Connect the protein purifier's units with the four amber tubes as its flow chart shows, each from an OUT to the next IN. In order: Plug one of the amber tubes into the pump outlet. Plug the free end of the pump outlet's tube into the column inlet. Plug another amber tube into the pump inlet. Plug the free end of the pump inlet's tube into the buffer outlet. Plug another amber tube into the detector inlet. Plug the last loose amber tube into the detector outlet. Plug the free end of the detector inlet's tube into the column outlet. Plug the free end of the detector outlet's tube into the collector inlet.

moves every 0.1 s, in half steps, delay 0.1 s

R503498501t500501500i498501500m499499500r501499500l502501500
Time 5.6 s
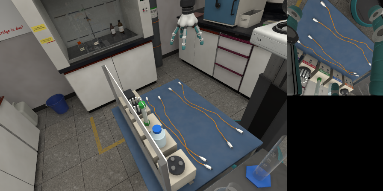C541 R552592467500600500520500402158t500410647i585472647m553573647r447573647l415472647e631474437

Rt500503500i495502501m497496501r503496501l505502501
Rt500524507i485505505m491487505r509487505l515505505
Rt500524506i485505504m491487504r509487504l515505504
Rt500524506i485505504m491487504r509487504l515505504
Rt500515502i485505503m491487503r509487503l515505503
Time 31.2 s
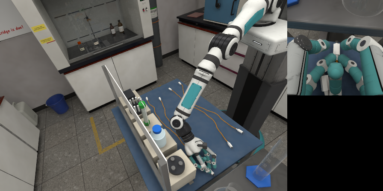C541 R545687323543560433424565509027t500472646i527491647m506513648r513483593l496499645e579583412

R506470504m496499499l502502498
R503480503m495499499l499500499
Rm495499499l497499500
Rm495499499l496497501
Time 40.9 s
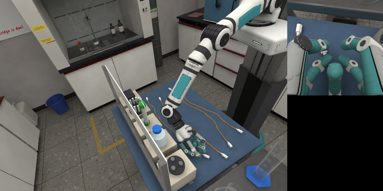C541 R538683339546560435424564506026t500472646i527491647m508511646r512483593l486496647e572573419

R504470513
R503444527
R487440551
R477456571
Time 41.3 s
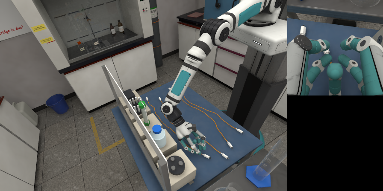C541 R538677342546560435423564506026t500472646i527491647m508511646r512483593l486496647e570565419

R470470575499500498500
R472482566
R475488552
R483490537
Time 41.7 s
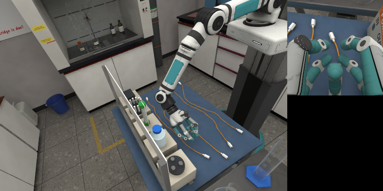C541 R532670356546560434424565506026t500472646i527491647m508511646r512483593l486496647e566557427

R492494522
hold
R501498502
hold
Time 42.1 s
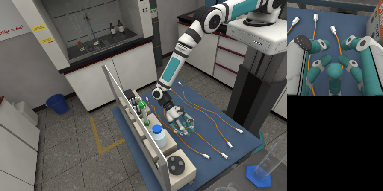C541 R530669361546560434424565506026t500472646i527491647m508511646r512483593l486496647e564556429

R507498502
R528498503
R550498498500498500500
R558496470501494502500
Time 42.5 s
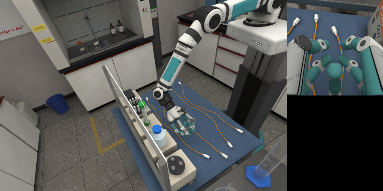C541 R532670361546560434424565506026t500472646i527491647m508511646r512483593l486496647e565555429

R554498442500494500500
R542510429500494500500
R530526431500494500500
R512538448500494500500
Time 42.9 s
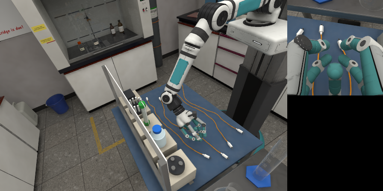C541 R543671351549560437424565503026t500472646i527491647m508511646r512483593l486496647e568553421

R502546468500496500500
R495544485498498501500
R494534494498498501500
R496518499
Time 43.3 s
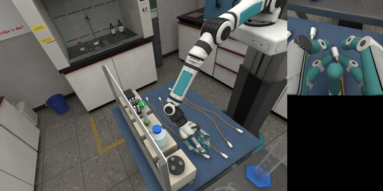C541 R544680342551560439424565500026t500472646i527491647m508511646r512483593l486496647e571568418

hold
hold
hold
R504514499500504500500
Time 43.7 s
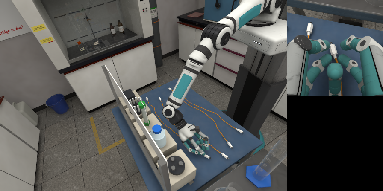C541 R543683342551560439424565500026t500472646i527491647m508511646r512483593l486496647e572572418

R507528496500506500500
R507528496
R503516497
R503508501
